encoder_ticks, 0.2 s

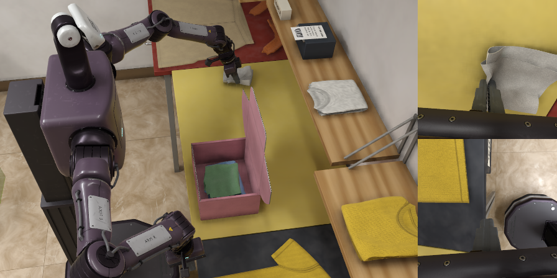R joints -10 98 -28 133 -47 -24 27, 301 -335 67, 17 0 -99, -98 -10 -17, 0. L joints 78 49 -121 38 -34 27 89, 611 546 23, 34 -5 -94, 17 99 0, 2. Torso joints 775. Base. Camera 272 -982 1397, 9 65 -75, 99 -14 -1
1939,3157,1732,3557,1510,1776,2354,0,2933,2602,668,2481,1663,2350,3063,2,775,0,0,2048

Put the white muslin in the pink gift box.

1939,3157,1731,3557,1511,1775,2354,0,2954,2611,665,2487,1645,2355,3053,0,775,0,0,2048
